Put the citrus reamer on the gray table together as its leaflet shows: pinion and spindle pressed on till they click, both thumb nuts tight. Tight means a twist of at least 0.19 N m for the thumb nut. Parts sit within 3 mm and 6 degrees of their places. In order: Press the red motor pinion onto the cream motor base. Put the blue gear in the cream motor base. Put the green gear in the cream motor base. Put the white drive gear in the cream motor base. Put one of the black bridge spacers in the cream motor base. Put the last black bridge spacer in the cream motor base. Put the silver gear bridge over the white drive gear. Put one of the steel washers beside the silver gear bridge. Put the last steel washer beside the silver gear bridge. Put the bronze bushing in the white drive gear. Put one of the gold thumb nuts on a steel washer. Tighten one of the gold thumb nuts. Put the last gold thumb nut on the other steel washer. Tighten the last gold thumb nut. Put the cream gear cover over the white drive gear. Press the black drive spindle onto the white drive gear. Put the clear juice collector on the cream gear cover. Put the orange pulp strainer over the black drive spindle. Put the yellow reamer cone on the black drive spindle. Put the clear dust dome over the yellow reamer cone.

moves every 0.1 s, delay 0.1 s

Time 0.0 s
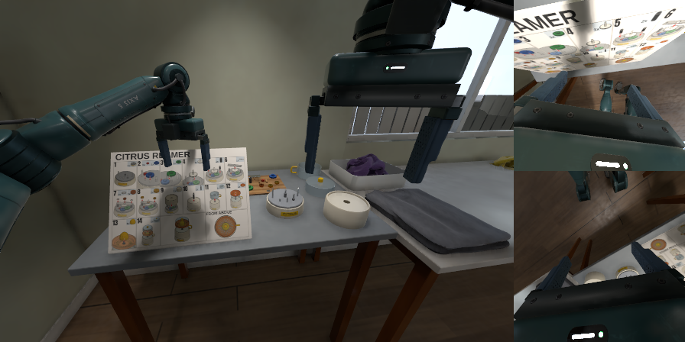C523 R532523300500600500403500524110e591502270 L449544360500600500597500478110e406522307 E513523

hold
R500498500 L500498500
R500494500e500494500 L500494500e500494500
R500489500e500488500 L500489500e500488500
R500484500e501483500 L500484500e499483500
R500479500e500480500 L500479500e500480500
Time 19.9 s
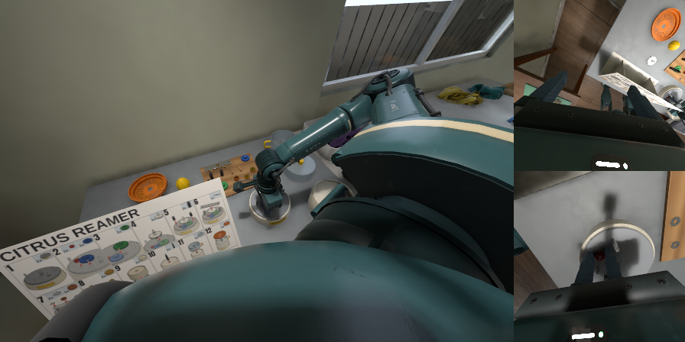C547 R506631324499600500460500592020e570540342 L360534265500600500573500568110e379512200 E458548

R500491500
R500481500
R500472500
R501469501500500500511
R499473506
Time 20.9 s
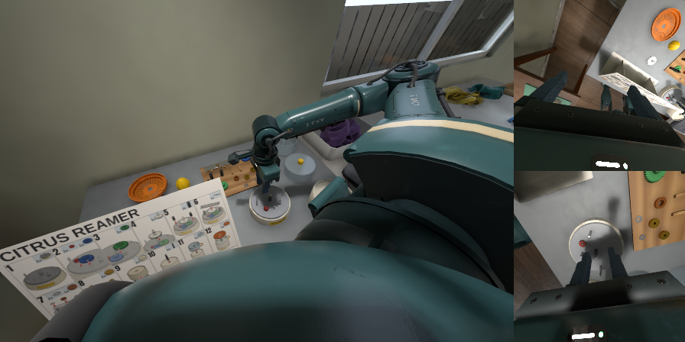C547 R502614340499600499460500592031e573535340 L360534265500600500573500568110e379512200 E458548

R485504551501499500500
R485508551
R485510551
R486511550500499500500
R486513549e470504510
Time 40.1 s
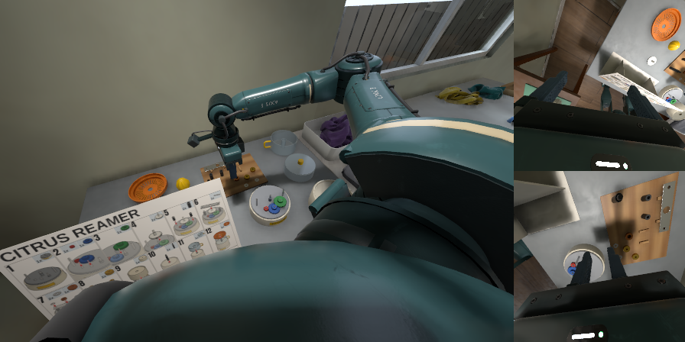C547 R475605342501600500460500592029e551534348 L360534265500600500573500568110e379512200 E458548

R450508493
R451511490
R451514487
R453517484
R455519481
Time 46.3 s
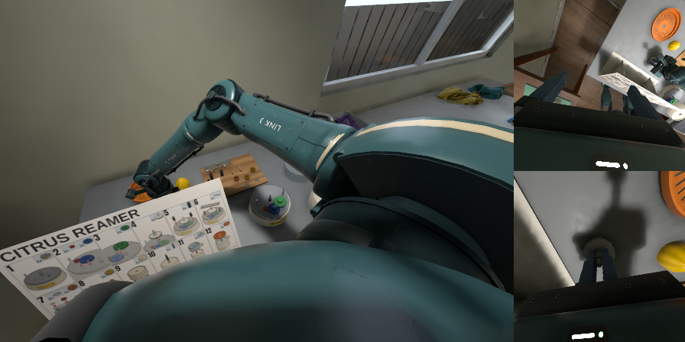C547 R425639326500600500460500592011e486540330 L360534265500600500573500568110e379512200 E458548

R507459502
R514455503
R520454502
R528457502
R533460503
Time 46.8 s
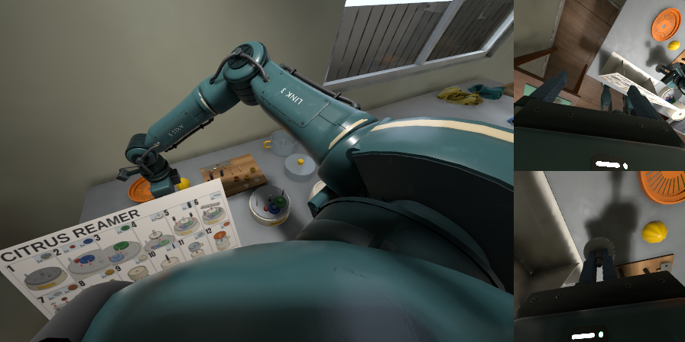C547 R434616327499600501460499592011e499525338 L360534265500600500573500568110e379512200 E458548

R538464504
R542467504
R545472504
R547476504500499499500e547480506
R549480504e551490506
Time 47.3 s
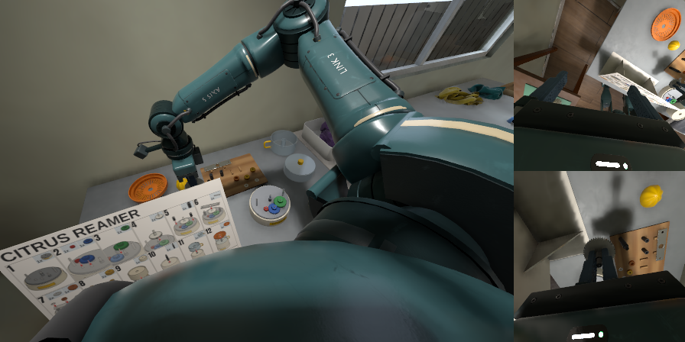C547 R454601329499600500460499592011e517513343 L360534265500600500573500568110e379512200 E458548

R550484504e556501506
R552490505e560513505
R553495506e561518501
R552501505e558519496
R551506505e557524491
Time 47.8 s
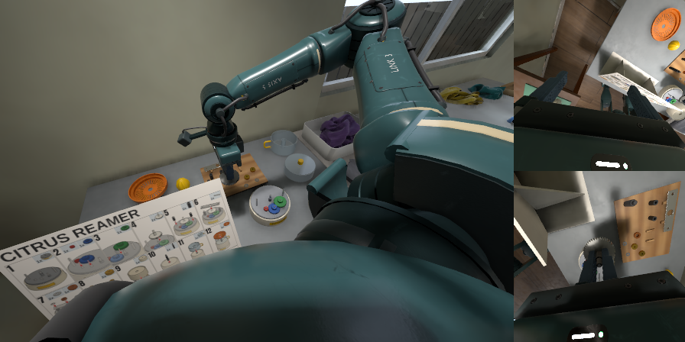C547 R484595331499600500460500592011e554517345 L360534265500600500573500568110e379512200 E458548

R549514505e554530488
R545520504e549532485
R538526504e540528484
R531531503e530525485
R523534502
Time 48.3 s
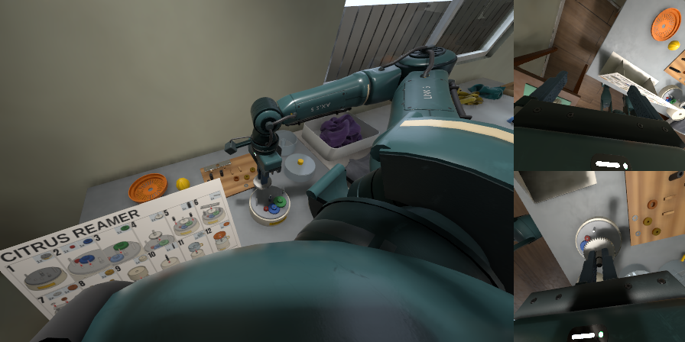C547 R506606333500600499460501591011e579532337 L360534265500600500573500568110e379512200 E458548

R515535501501501500500
R508530501
R503522500
R501511500
R500503500
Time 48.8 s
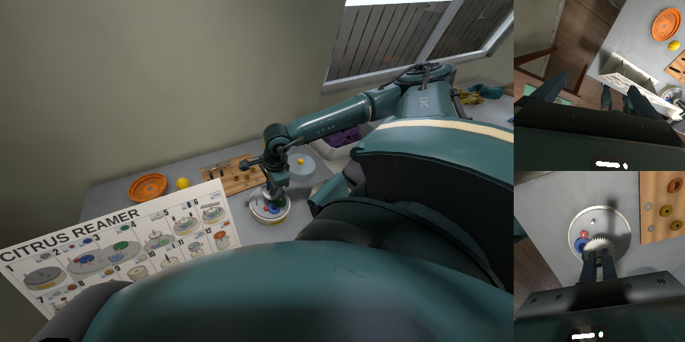C547 R511619333500600500460500592011e580536336 L360534265500600500573500568110e379512200 E458548

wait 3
R500500500
R500502500
R500504501
R500505501
R500506500
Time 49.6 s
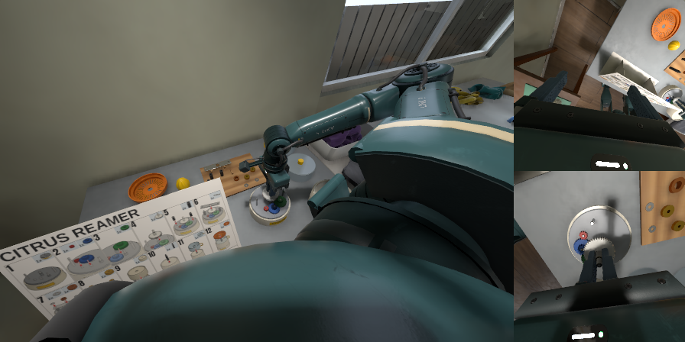C547 R511620334500600500460500592011e579536337 L360534265500600500573500568110e379512200 E458548

R500506500
R500505500
R500505500
R500505500
R500505500
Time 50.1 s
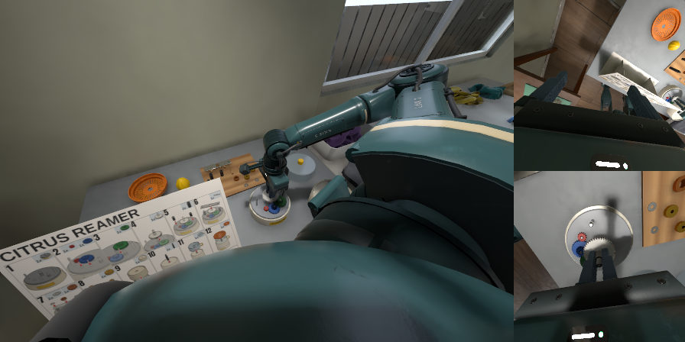C547 R511623334500600500460500592011e578536337 L360534265500600500573500568110e379512200 E458548

R500505500
R500505500
R500504500
R500503500
hold
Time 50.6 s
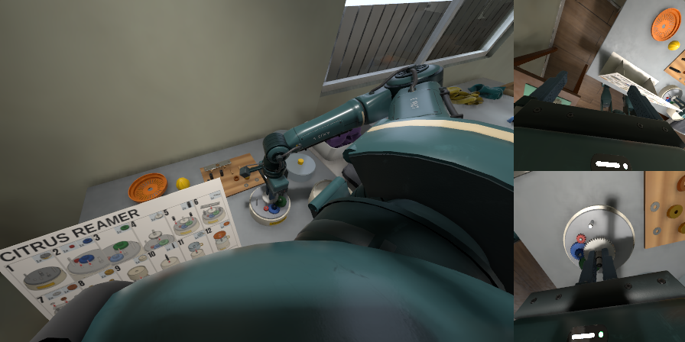C547 R511626334500600501460500592011e577537338 L360534265500600500573500568110e379512200 E458548

hold
R500500500
hold
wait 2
R500500500500500500514
R500500500500500500509
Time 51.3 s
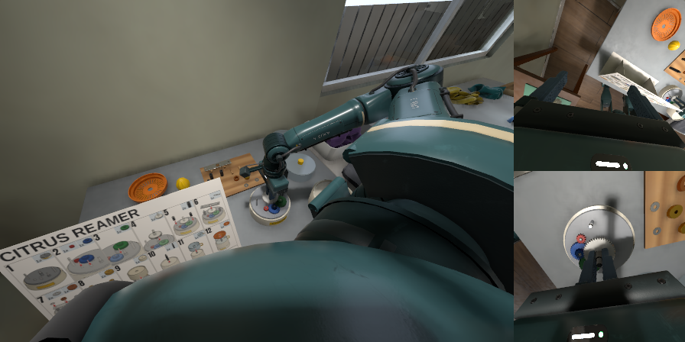C547 R511625334500600500460500592012e577537338 L360534265500600500573500568110e379512200 E458548

hold
hold
hold
hold
R500493500
R500484500
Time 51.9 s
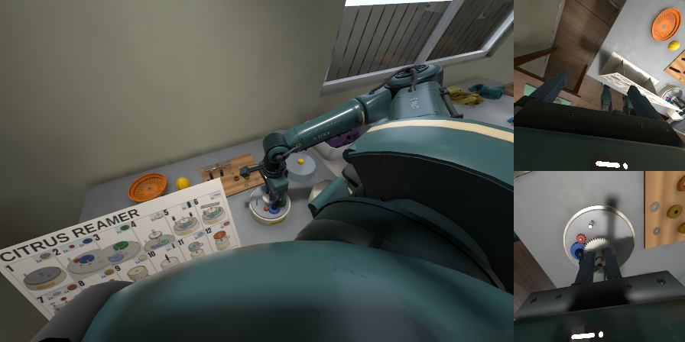C547 R511625334500600500460500592020e578537338 L360534265500600500573500568110e379512200 E458548

R500474500
R499468501500500500508
R495470503
R489475506
R478481512499499499500
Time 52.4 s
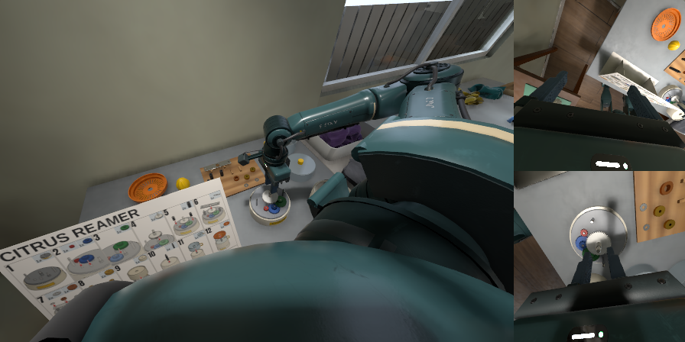C547 R509611334500600500460500592028e580534336 L360534265500600500573500568110e379512200 E458548

R468486518
R461493522500499500500
R458499524
R456504524
R456508524500499500500
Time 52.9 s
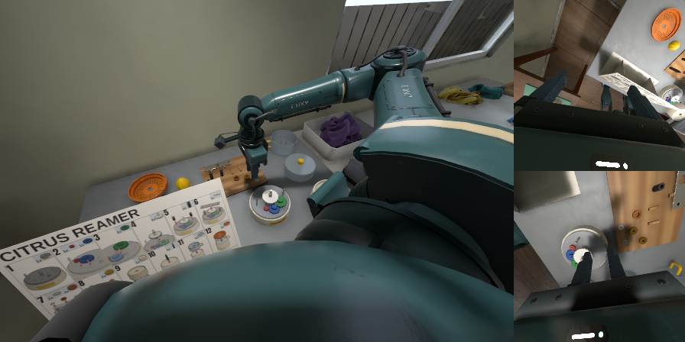C547 R490606345501600500459500591028e559531346 L360534265500600500573500568110e379512200 E458548

R457512524
R458515524500499501500
R458518524
R459521523
R461525522
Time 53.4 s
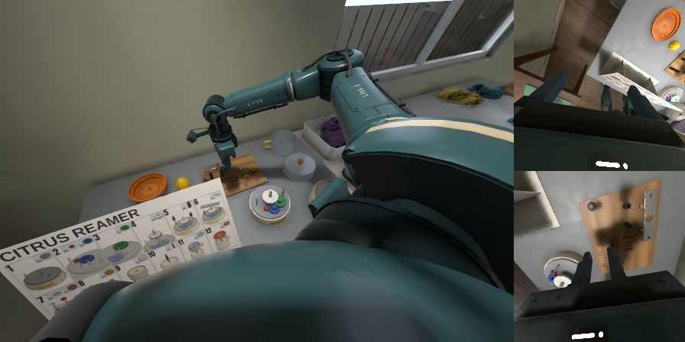C547 R467614358501600499458501591028e534535349 L360534265500600500573500568110e379512200 E458548

R464529520
R470532517500499501500
R477532514
R487527509
R495520504
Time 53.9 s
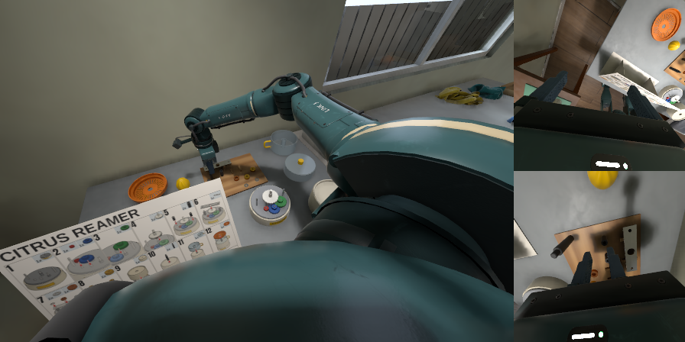C547 R451630367500600499457501590028e516546346 L360534265500600500573500568110e379512200 E458548

R499511502
hold
hold
hold
R501509501
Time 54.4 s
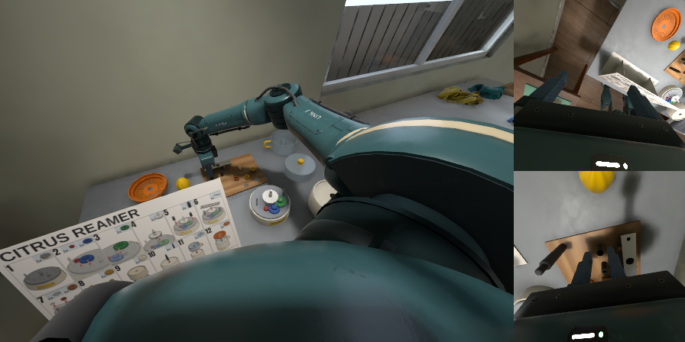C547 R450633368500600500457500590028e515548345 L360534265500600500573500568110e379512200 E458548

R501518502
R501521501
R500517501501501500500
R500505500
R500495500
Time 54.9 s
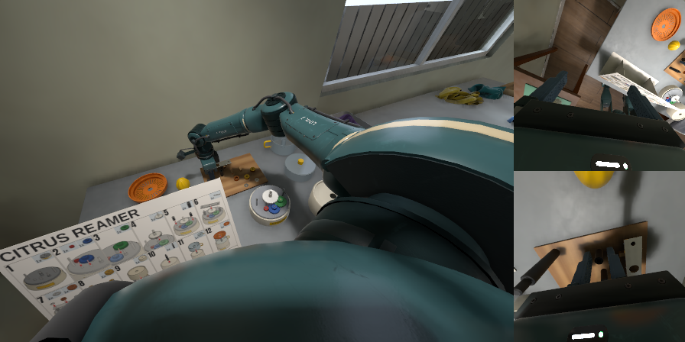C547 R451641368500600500457500590028e513553344 L360534265500600500573500568110e379512200 E458548

R500493500
hold
hold
R500500501500499500472
hold
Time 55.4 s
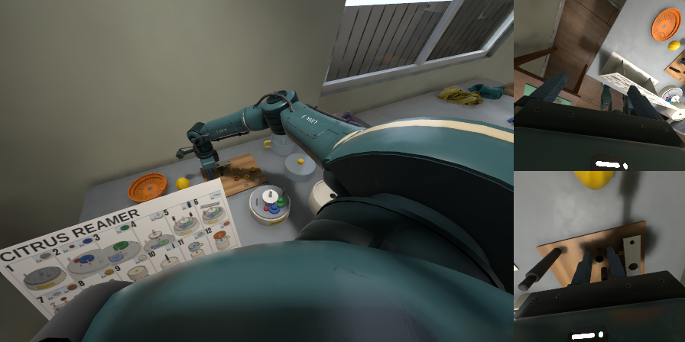C547 R451639368500600500457500590028e514552344 L360534265500600500573500568110e379512200 E458548

hold
R500500499
hold
hold
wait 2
R500491500
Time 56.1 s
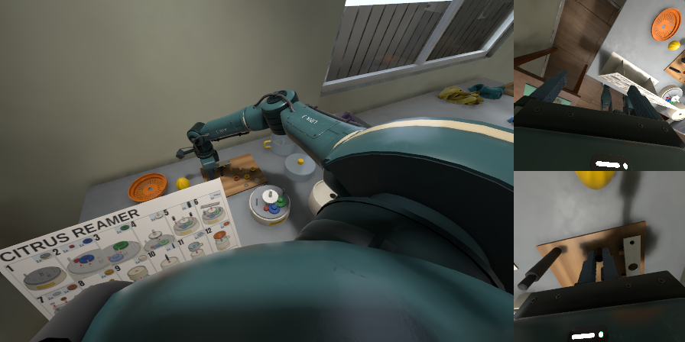C547 R451639368500600500457500590013e514552344 L360534265500600500573500568110e379512200 E458548

R500482500
R503477498500502500500e509481505
R508476494500504500500e513481507
R517475486500507499500
R526475479499511499500
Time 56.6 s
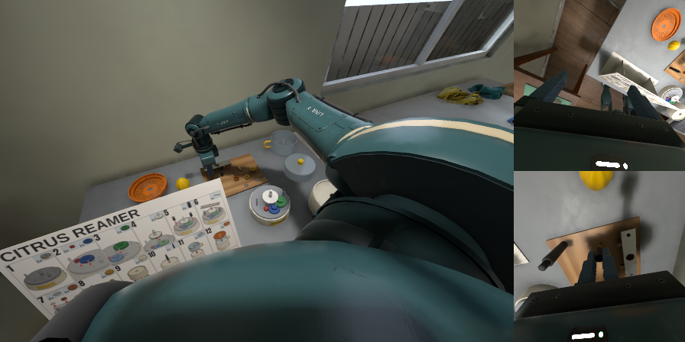C547 R453629366500600501461499592013e521543347 L360534265500600500573500568110e379512200 E458548

R533476474499514500500
R537479471499516500500
R539481469500517499500
R539483468500517499500
R540486467499517499500e539490496
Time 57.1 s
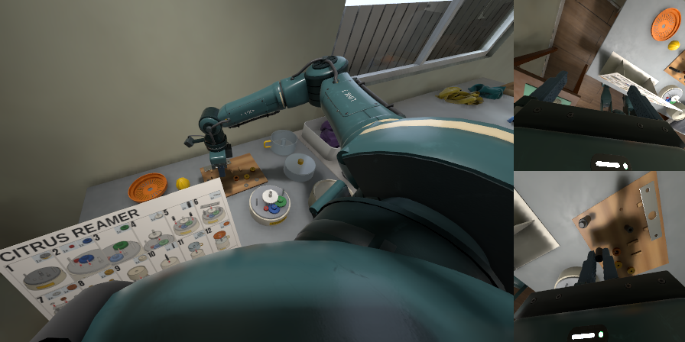C547 R471617351500600501487499599013e543534349 L360534265500600500573500568110e379512200 E458548

R540488467499517499500e538492495
R540491467499517499500e537498492
R540494468500518499500e537498491
R535500472500516499500
R527504477499512500500
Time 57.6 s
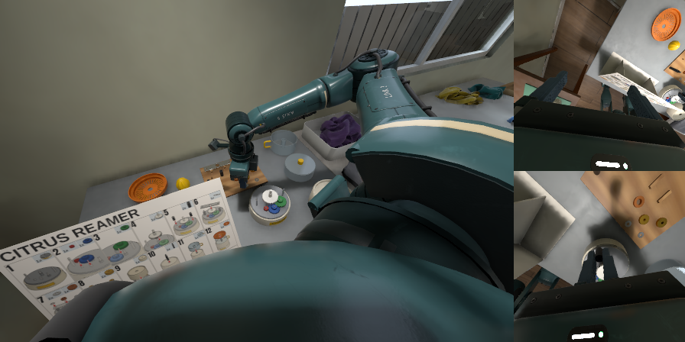C547 R492613334500600501519499598013e563534345 L360535265500600500573500568110e378512199 E458548

R519510485499508500500
R509511493
R503507497500501499500
hold
R500500500
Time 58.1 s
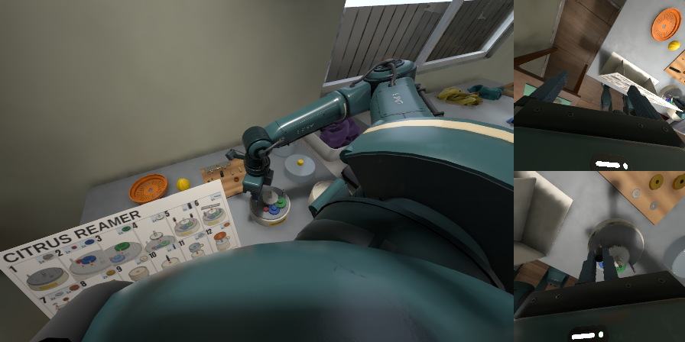C547 R499617328501600500529500596013e567536343 L360535265500600500573500568110e378512199 E458548

hold
R500501500
R501502500
R501504501500500501500
R501505501
R501505500
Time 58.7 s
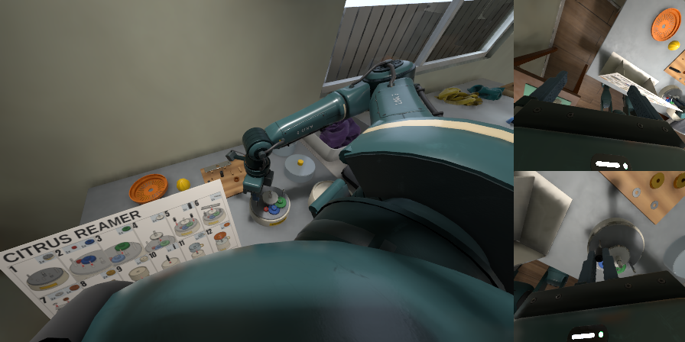C547 R499619328500600500529500596013e567537343 L360535265500600500573500568110e378512199 E458548

R500505500
R500505500
R500506500
R500506500
R500503501
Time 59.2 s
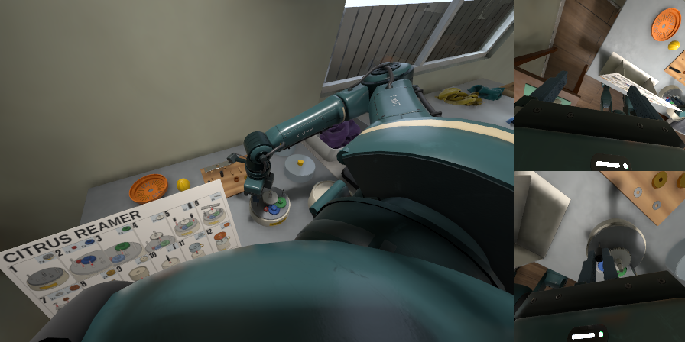C547 R499622328500600500528500596013e567538343 L360535265500600500573500568110e378512199 E458548

hold
R500501500
R499501499
R500501499
R501501501
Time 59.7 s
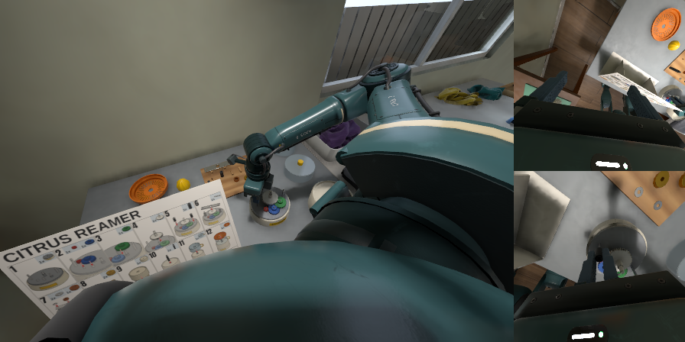C547 R499622328500600500529500596013e566538344 L360535265500600500573500568110e378512199 E458548

R501501501
R499501500
hold
R500501500
R501503500
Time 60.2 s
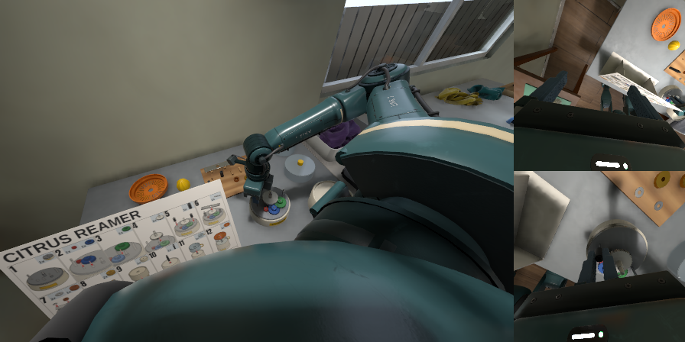C547 R499623328500600500529500596013e566538344 L360535265500600500573500568110e378512199 E458548

R501505500
R500505500
R500505500
R500506500
R500506500
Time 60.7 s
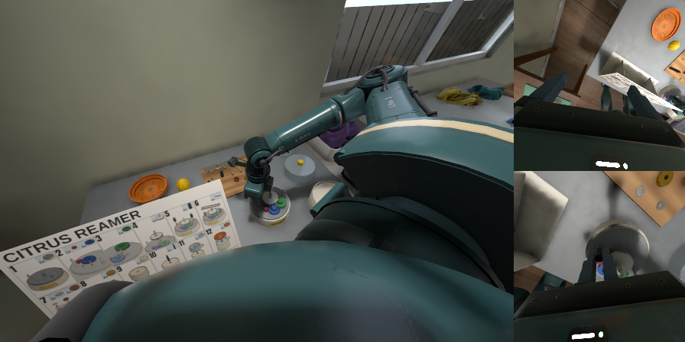C547 R499626329500600500529500596013e565539344 L360535265500600500573500568110e378512199 E458548

R500505500
R500505500
R500506500
R500506500
R500505500
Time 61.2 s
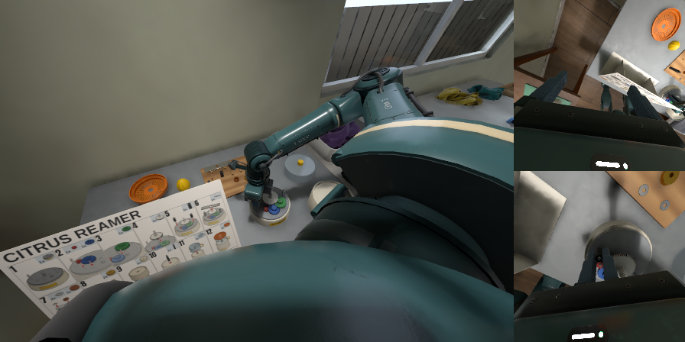C547 R499629329500600500528500596013e564540344 L360535265500600500573500568110e378512199 E458548

R500505500
R500506500
R500505500
R500503500
hold
hold
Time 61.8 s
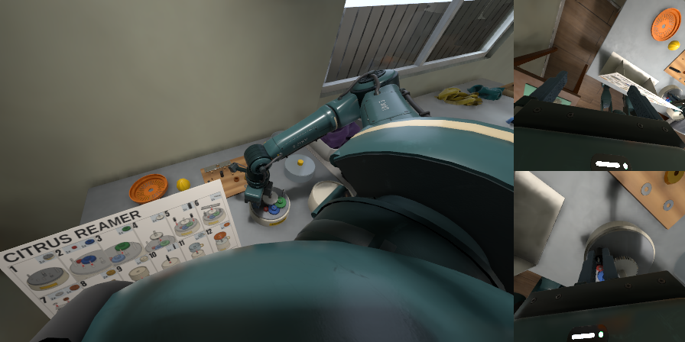C547 R499631329500600500528500596013e564541345 L360535265500600500573500568110e378512199 E458548

R500500500
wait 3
R500500501500500500514
R500500501500500500507
hold
R500500500
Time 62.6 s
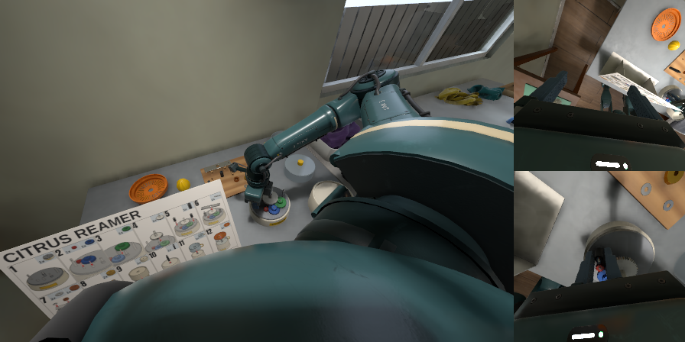C547 R499631329500600500528500596020e564541344 L360535265500600500573500568110e378512199 E458548

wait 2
R500492499
R500483499
R500476500
R499474502500499500508
R494478507500497500500
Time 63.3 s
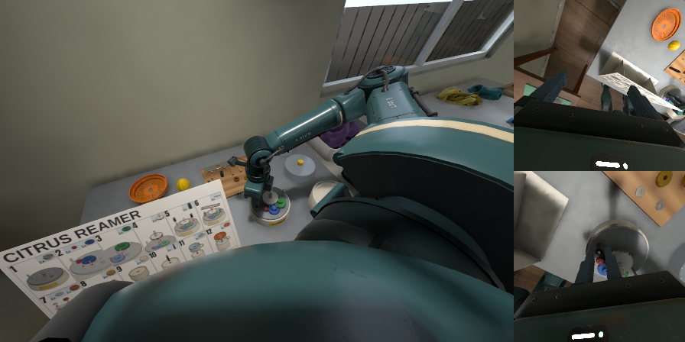C547 R499621329500600500528500596025e567538343 L360535265500600500573500568110e378512199 E458548

R487486514500493500500
R478493524500488499500
R472498532500485500500e473496510
R468503536500483500500e470496510
R467507538500482500500e466499509
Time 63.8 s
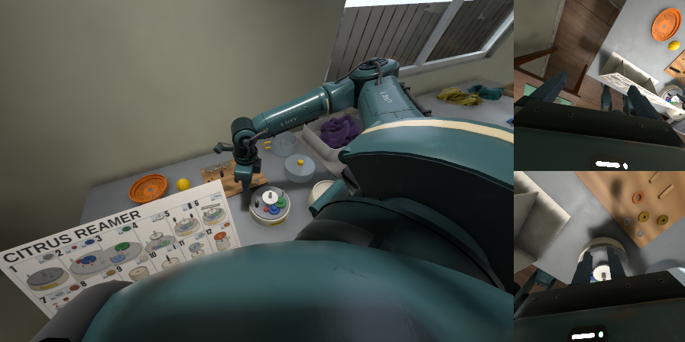C547 R487618343500600500506500600028e557536347 L360535265500600500573500568110e378512199 E458548

R466510539500481500500
R465512539500481501500
R466515539500482501500
R467518538501482501500
R470521534501483501500
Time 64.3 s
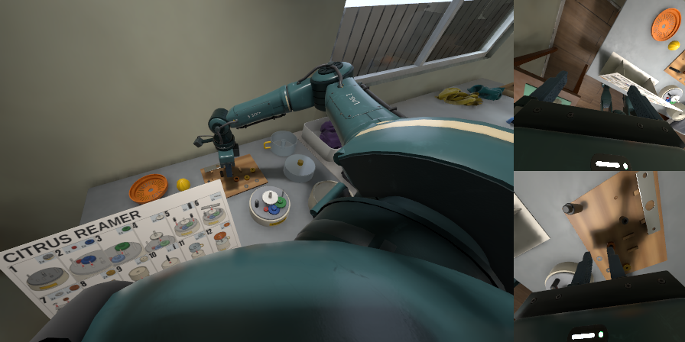C547 R469625363500600499472501596028e536540349 L360535265500600500573500568110e378512199 E458548

R474523529501486501500
R483521520501491500500
R491517511501495500500
R497510504
R500504501500499501500
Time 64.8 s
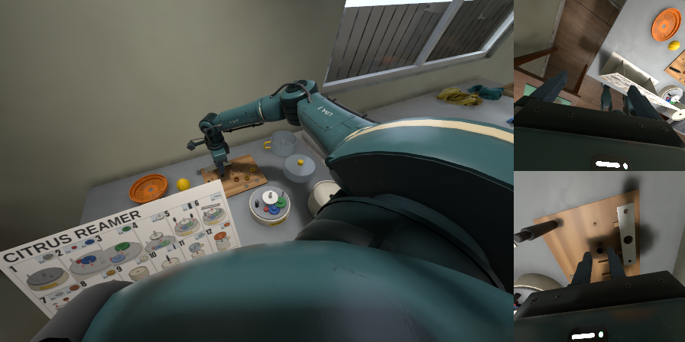C547 R461634373500600500458500591028e524548347 L360535265500600500573500568110e378512199 E458548

hold
R500500500500500500500
R500500500
R500501500
R500507500
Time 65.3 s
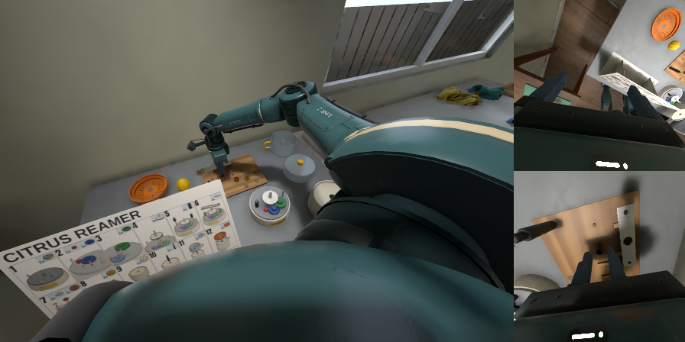C547 R461635373500600500457500590028e524548347 L360535265500600500573500568110e378512199 E458548

R500513500
R500517500
R500518501
R500514500
hold
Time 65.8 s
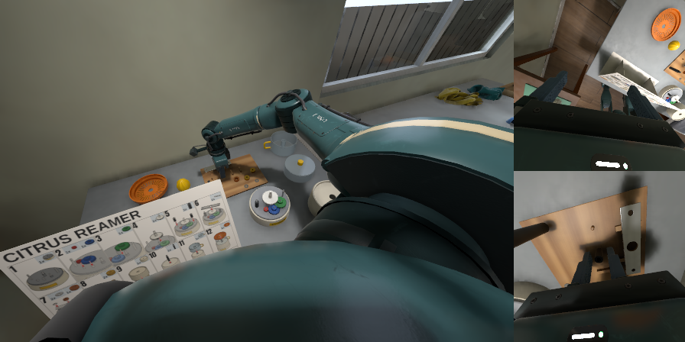C547 R461643373500600500457500590028e521553346 L360535265500600500573500568110e378512199 E458548

R500497500
R500493500501500500472
R500494500
hold
hold
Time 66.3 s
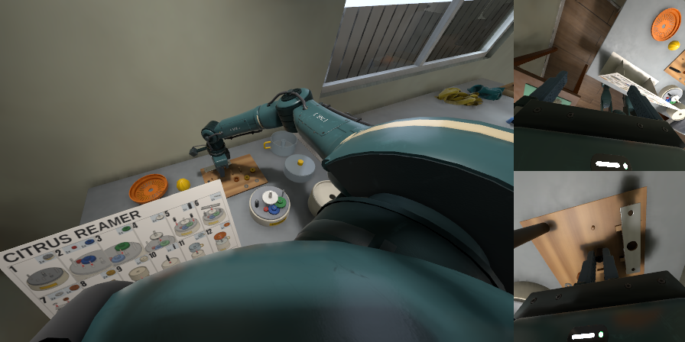C547 R461641373500600501457499590013e522551346 L360535265500600500573500568110e378512199 E458548

hold
hold
R500492500
R501483500
R503477499500499500500e508482504
R507476496500497499500e512482504
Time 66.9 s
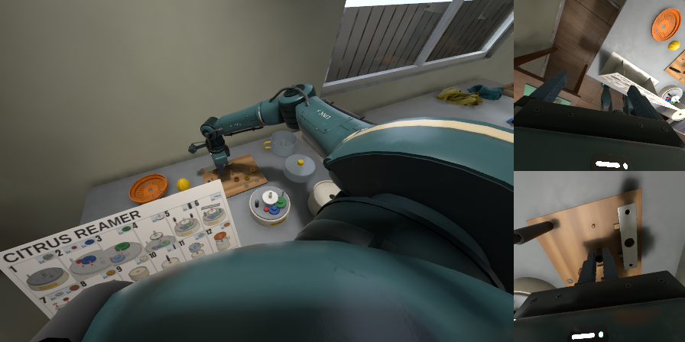C547 R461635373500600501457499590013e524547347 L360535265500600500573500568110e378512199 E458548

R517475491500495499500e524482505
R527476485499492500500
R535477482499489500500
R540479479500488500500
R542481478500487500500
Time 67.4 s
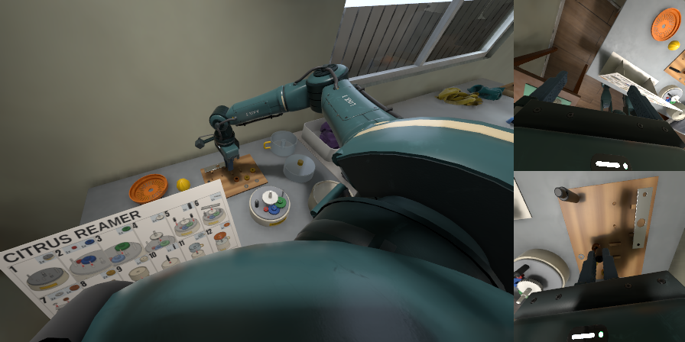C547 R476622365500600501443499582013e544538349 L360535265500600500573500568110e378512199 E458548

R543483477500486499500
R543486477499487499500
R543488477499487499500
R545489476500486499500
R544491476500486500500
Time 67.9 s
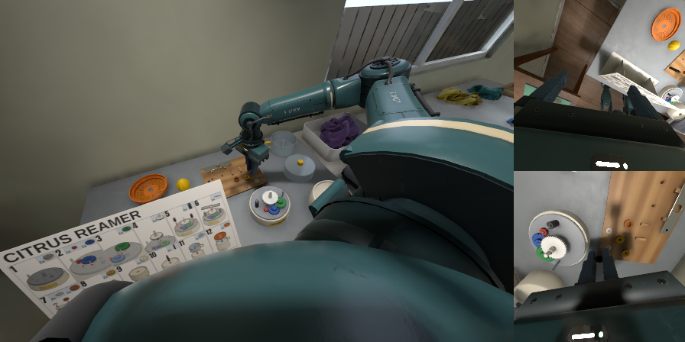C547 R499614352500600501424500566013e570536342 L360535265500600500573500568110e378512199 E458548

R544495476500486500500
R543498477500487499500
R538502480500489499500
R530506484500491500500
R519510490499494500500
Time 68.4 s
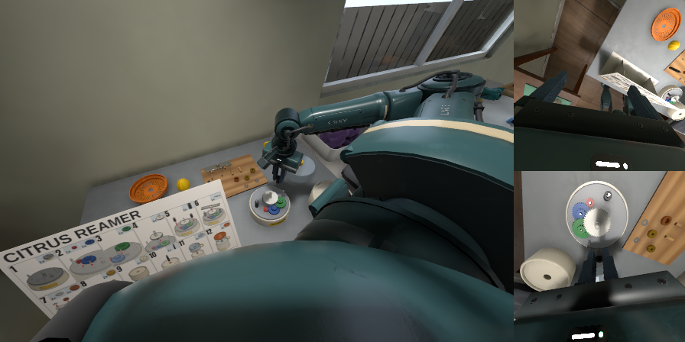C547 R520614340500600501412499547013e591538328 L360535265500600500573500568110e378512199 E458548

R509512495
R503508499500499499500
hold
R500500500
hold
hold
